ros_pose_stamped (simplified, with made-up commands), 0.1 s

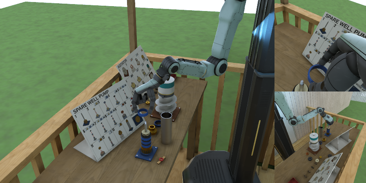R 552 339 249, 6 39 -92, 99 -13 0, 30, tips 19 22 148, 19 89 150, 8 54 76, -13 51 67. Base. Camera 474 1443 994, 8 -86 -50, -100 -7 -4
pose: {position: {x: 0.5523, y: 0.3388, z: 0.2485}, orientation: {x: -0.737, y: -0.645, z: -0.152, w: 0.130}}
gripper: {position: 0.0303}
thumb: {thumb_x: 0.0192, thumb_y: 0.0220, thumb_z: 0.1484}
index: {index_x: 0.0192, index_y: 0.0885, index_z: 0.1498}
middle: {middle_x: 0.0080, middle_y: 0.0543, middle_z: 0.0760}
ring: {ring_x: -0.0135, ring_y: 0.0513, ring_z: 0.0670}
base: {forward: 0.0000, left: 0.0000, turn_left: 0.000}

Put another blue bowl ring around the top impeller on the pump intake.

pose: {position: {x: 0.5412, y: 0.3677, z: 0.2474}, orientation: {x: -0.755, y: -0.625, z: -0.152, w: 0.128}}
gripper: {position: 0.0148}
thumb: {thumb_x: 0.0197, thumb_y: 0.0346, thumb_z: 0.1465}
index: {index_x: 0.0209, index_y: 0.0757, index_z: 0.1478}
middle: {middle_x: 0.0081, middle_y: 0.0534, middle_z: 0.0765}
ring: {ring_x: -0.0135, ring_y: 0.0513, ring_z: 0.0669}
